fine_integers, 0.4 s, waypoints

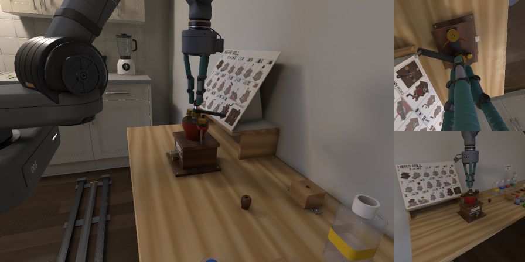R 526 248 224, 0 0 -100, -87 -49 0, 18. Base. Camera 303 -403 381, 31 88 -36, 95 -31 4
52603,24807,22441,-27094,15816,-24,1846,0,0,0

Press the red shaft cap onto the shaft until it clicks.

52597,24743,21711,-27072,15798,-40,0,1,-3,0
